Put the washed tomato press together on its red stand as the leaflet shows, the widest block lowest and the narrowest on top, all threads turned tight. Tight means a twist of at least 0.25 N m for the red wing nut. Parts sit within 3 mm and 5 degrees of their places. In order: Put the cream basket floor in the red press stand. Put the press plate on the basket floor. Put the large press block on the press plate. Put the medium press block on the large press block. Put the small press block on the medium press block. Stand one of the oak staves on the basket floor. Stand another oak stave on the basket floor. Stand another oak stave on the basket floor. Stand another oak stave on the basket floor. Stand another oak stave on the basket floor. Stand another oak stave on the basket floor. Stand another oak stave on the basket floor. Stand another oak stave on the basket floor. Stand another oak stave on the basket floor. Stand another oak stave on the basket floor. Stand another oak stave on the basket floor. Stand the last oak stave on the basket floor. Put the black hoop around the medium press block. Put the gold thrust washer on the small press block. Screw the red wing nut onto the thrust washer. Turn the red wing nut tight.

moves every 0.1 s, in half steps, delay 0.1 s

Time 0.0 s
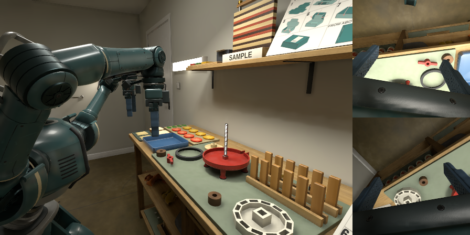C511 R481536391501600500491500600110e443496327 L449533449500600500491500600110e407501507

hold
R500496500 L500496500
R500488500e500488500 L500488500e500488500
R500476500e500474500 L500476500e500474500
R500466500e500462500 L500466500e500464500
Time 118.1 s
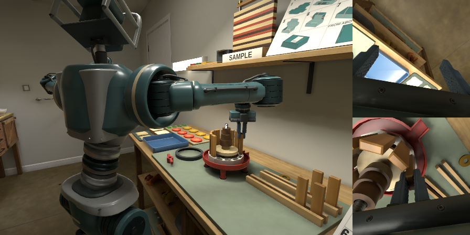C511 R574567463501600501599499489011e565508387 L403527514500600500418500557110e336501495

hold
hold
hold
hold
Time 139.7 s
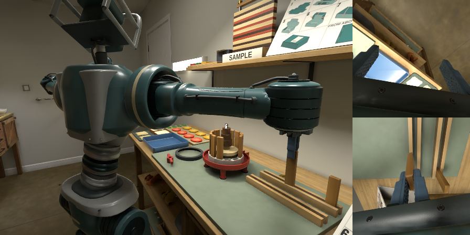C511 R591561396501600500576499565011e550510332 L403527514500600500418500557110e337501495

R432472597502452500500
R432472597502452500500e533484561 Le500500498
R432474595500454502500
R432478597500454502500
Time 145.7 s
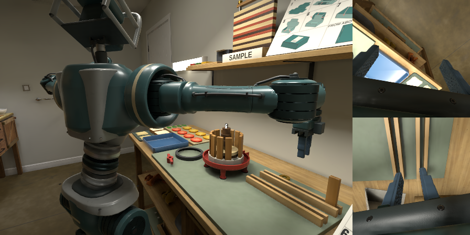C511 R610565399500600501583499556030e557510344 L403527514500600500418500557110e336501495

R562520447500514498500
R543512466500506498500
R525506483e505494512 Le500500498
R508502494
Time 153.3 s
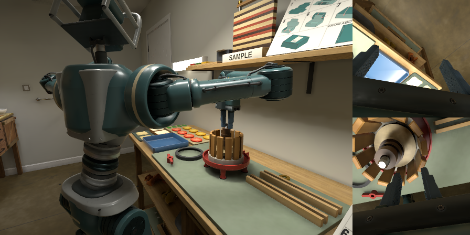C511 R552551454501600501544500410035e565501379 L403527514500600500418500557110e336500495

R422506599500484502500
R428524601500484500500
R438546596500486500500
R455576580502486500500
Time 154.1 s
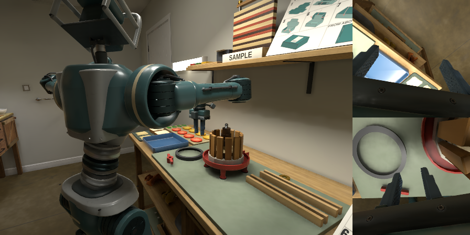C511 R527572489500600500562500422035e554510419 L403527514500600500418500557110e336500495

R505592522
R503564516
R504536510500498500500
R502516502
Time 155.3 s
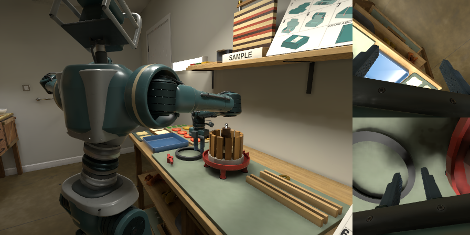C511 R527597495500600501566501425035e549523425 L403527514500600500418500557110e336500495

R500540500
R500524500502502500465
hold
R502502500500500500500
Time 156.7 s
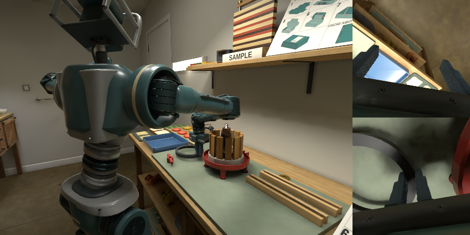C511 R528600495501600501566500425015e548525425 L403527514500600500418500557110e336500495

R510380490e523434481
R513374487e521438477
R513372485
R515372483
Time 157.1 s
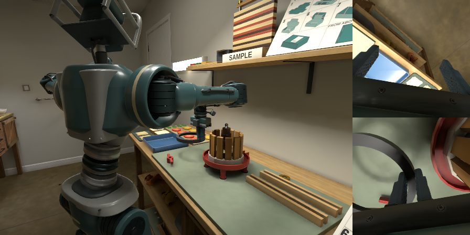C511 R530580493501600501566500425015e553512421 L403527514500600500418500557110e336500495

R523376475
R536386463500500502500
R552410442
R567436425
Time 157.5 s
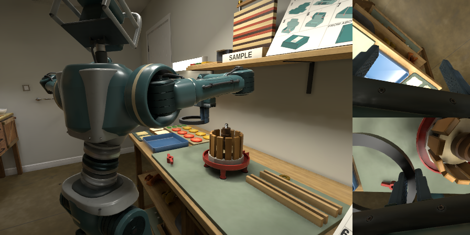C511 R535550487501600501566500425015e556500414 L403527514500600500418500557110e336500495

R580466413
R584488407
R586502405
R582512411
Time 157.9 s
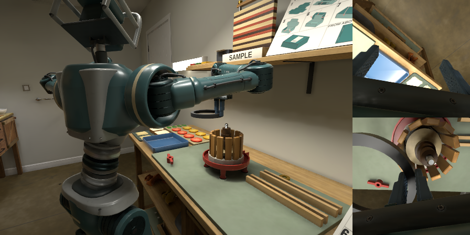C511 R549541471501600501566500425015e563498394 L403527514500600500418500557110e336500495

R571528421e507514418
R555542438
R534548463500500500500
R517550481
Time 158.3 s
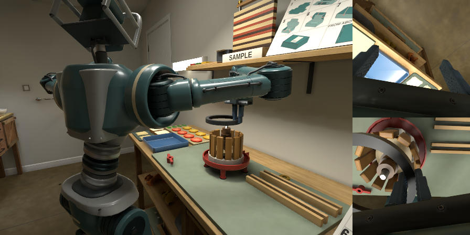C511 R567547452501600501566500425015e565502376 L403527514500600500418500557110e336500495

R506538494
R500524500
R498510500
hold
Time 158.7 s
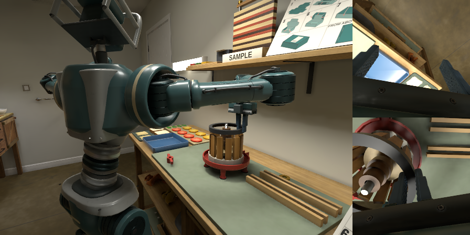C511 R570556450501600500566499425015e565505374 L403527514500600500418500557110e336500495

hold
R500498500502500502500
hold
hold
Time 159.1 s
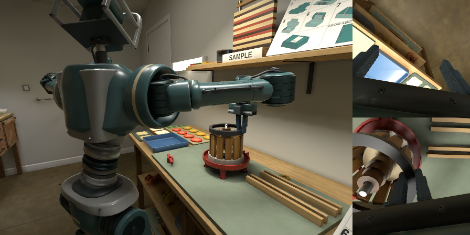C511 R570557449501600500566500425015e565505374 L403527514500600500418500557110e336500495

R498502502502500502500
R498508502504500502500
R498510502504500502500
R498508502504500502500
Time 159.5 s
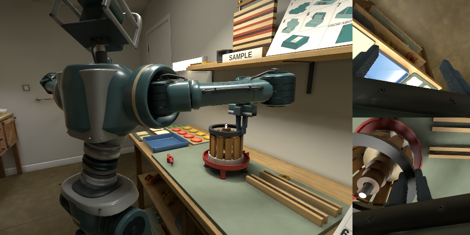C511 R570558450500600502566501425015e565506373 L403527514500600500418500557110e336500495

R498506502
R500504500
R500504500
R500504500
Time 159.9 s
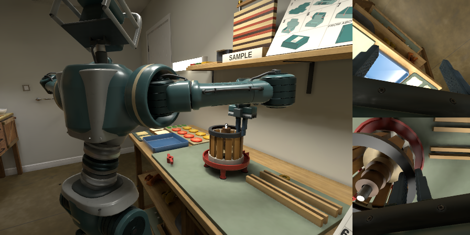C511 R569560450500600502566502425015e565506373 L403527514500600500418500557110e336500495

R498504500
R498502500
hold
hold
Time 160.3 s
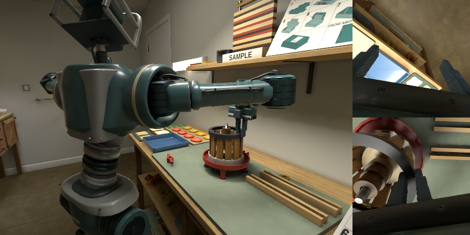C511 R569561450500600502566502425015e565507373 L403527514500600500418500557110e336500495

R500500500500500500511
hold
hold
hold
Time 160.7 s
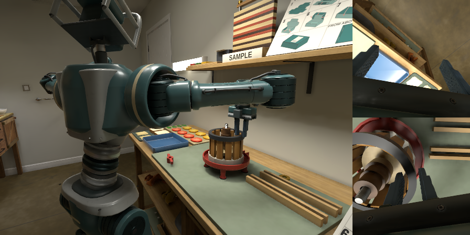C511 R569561450500600502566502425026e565507373 L403527514500600500418500557110e336500495

R500500500
R500490500
R500476500500500500540
R510460498500500500540
R522450495500498500536
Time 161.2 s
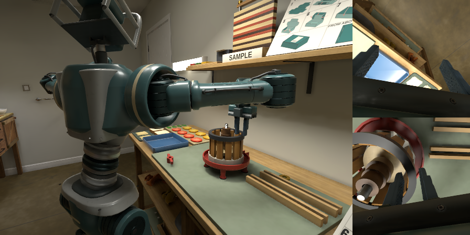C511 R569558450500600502566502425032e565506373 L403527514500600500418500557110e336500495

R542466490500496500500
R563496485498494500500
R579534481498490500500
R585566482500484500500
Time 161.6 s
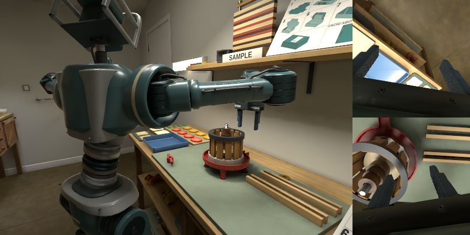C511 R578552448500600502568502427068e565505373 L403527514500600500418500557110e336500495

R587584480500482498500e502522508
R587592480498482498500e501522518
R585596482498484498500e501528530
R583598481500484498500e499534534
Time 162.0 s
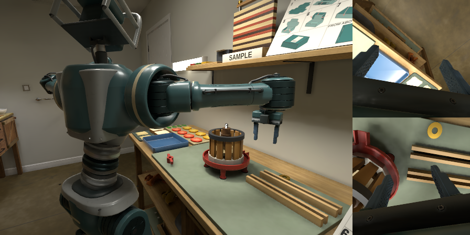C511 R594566444500600501576501434068e565509375 L403527514500600500418500557110e336500495

R575590483500486498500
R567576485500490498500
R548556490500494498500
R530536495
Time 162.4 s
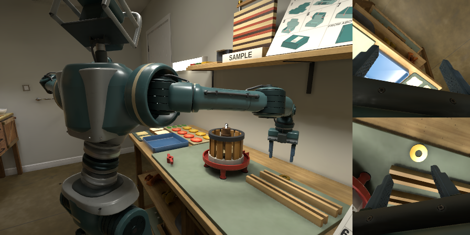C511 R613587440499600500583501444068e565517384 L403527514500600500418500557110e336500495

R516518499
hold
hold
hold
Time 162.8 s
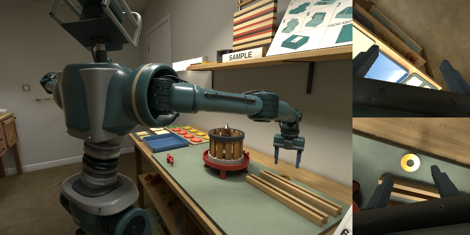C511 R617592439500600501583500444068e564520389 L403527514500600500418500557110e336500495

R500508500
R500520500
R498540502
R498552502
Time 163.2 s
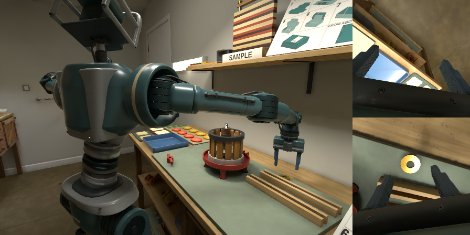C511 R617595440500600501583500444068e564521389 L403527514500600500418500557110e336500495

R500552502
R500542500
R500530500
R500520500502500498460
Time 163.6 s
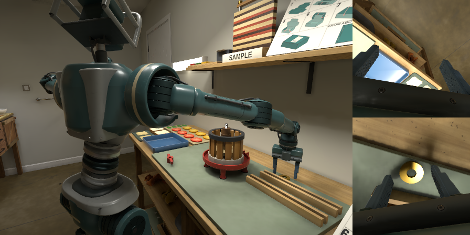C511 R617605440500600501583500444068e562526394 L403527514500600500418500557110e336500495

R500510500502498498460
R500502500500498500460
R500498500500500500460
R500500502500500500460
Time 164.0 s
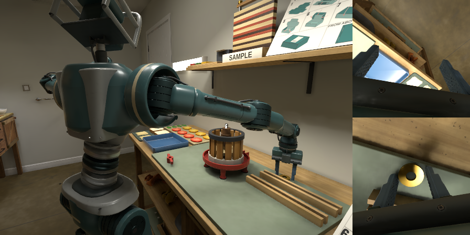C511 R617608440501600501583500445050e561528394 L403527514500600500418500557110e336500495

R500500500500500500490
R500498500500500500490
R500486500500500500490
R498470500
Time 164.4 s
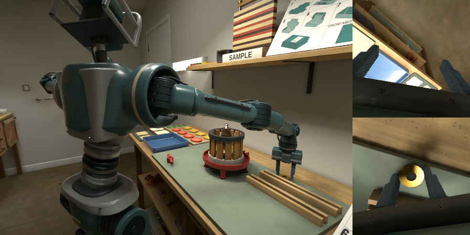C511 R617607440501600501583500445043e561528394 L403527514500600500418500557110e336500495

R488446503
R478424509
R459406516
R445398524
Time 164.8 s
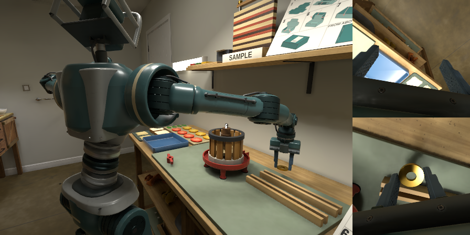C511 R614594441501600501583500445043e564521387 L403527514500600500418500557110e336500495

R435396527
R433398527
R431400529
R429402531e498458496
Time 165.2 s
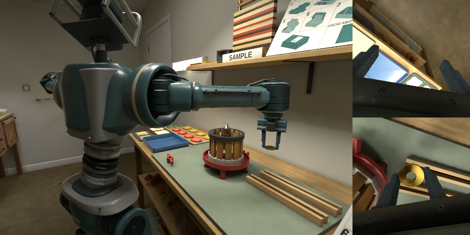C511 R600572447502600502583500445043e565512379 L403527514500600500418500557110e336500495

R423406533
R414414536498500502500
R408424540
R402436542
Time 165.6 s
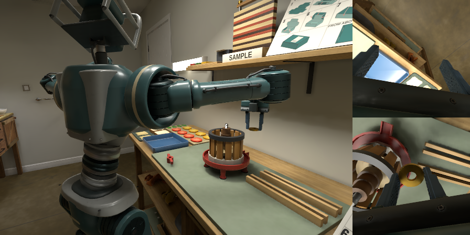C511 R585554453501600501583499445043e565504379 L403527514500600500418500557110e336500495

R400450542
R406464538
R427486531
R449508522
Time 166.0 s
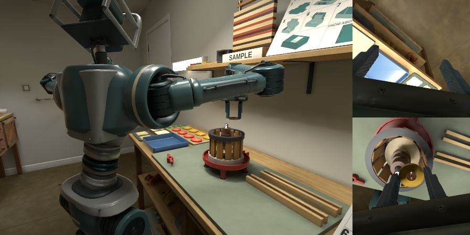C511 R564543461501600500583499445043e564499386 L403527514500600500418500557110e336500495

R474522511
R492522504
R498516500
R500506500
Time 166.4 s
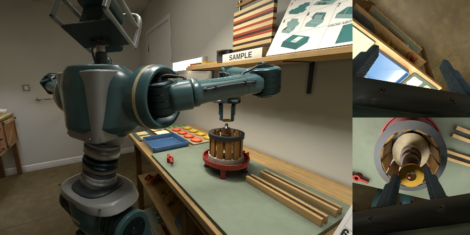C511 R557546464501600500583500445043e564500389 L403527514500600500418500557110e336500495

hold
hold
R500506500
R500512502
R500518502
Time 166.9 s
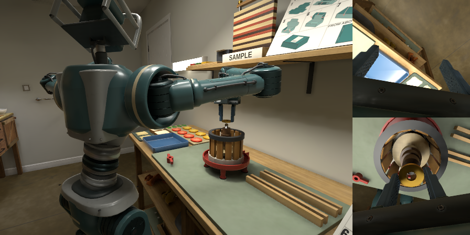C511 R557547464501600501583500445043e564501389 L403527514500600500418500557110e336500495

R500518500
R500520498
R500520500
R500520500
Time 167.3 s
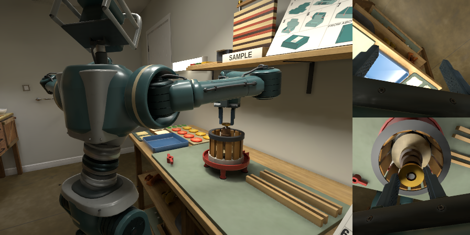C511 R557550464501600501584500445043e564502389 L403527514500600500418500557110e336500495

R500516500
hold
R500502500
hold
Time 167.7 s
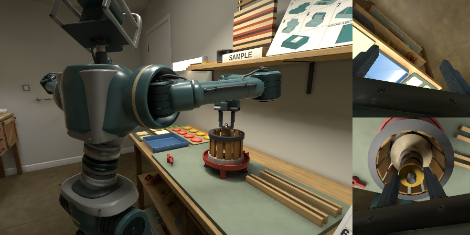C511 R557554464501600500583500445043e565504389 L403527514500600500418500557110e336500495

hold
R500500500500500500517
hold
hold
hold
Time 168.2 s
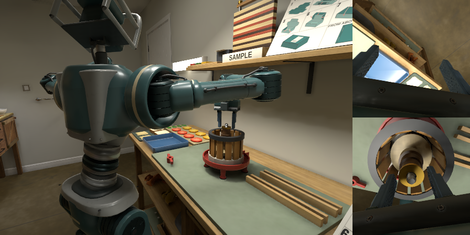C511 R557554464501600501583500445059e565504389 L403527514500600500418500557110e336500495

R500492500
R500480500
R486462505500498500500
R459450514500494500500e493470524
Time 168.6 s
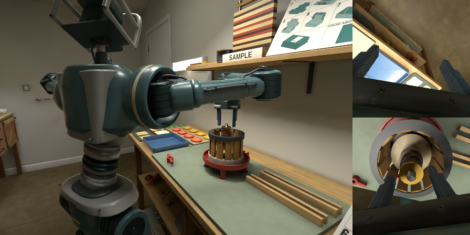C511 R557552464501600501584500445060e564503389 L403527514500600500418500557110e336500495

R431456523500488500500
R413480528500480500500
R403514532500470500500
R399550534500464502500
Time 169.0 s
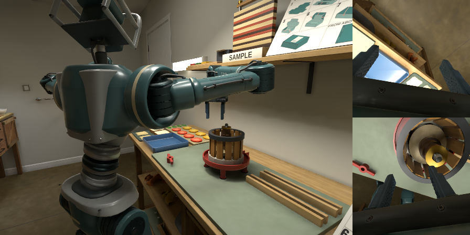C511 R541545469501600501589500455060e563498395 L403527514500600500418500557110e336500495

R399574532498460502500
R403584530500458500500
R407588530500458500500
R409590530500458502500
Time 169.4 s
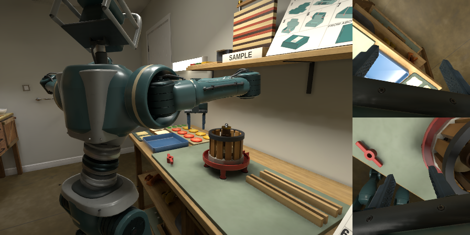C511 R519561476501600500599499484060e559504409 L403527514500600500418500557110e336500495

R409590530502460502500
R409590530502460500500e455540566
R413584528500466500500
R421576525500478500500
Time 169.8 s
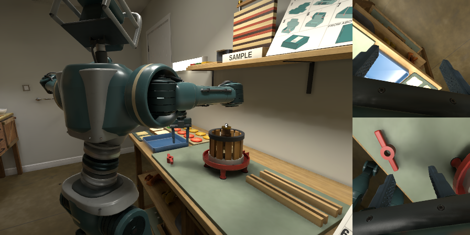C511 R499580482500600500599500514060e550513424 L403527514500600500418500557110e336500495

R439562519502488500500
R459538514
R478520507
R492508502500500502500
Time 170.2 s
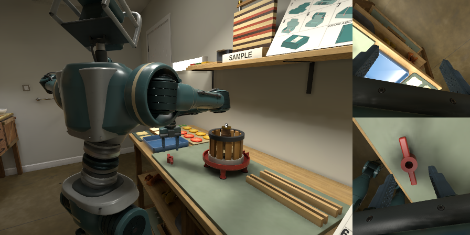C511 R487592486500600501598499522060e541520434 L403527514500600500418500557110e336500495

hold
R502498500500500500500
hold
R500504500
